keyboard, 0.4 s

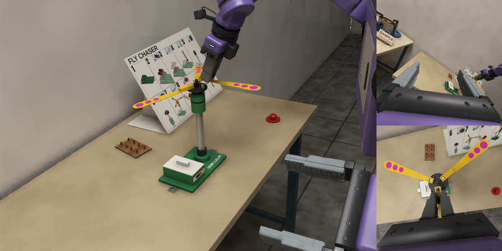R 25 376 964, -34 91 22, 55 0 84, 14. L 96 322 377, -85 7 52, 45 -43 78, 94. Base. Camera 670, -4 48 88, 100 8 0

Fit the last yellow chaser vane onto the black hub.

R> f8 s1 x14
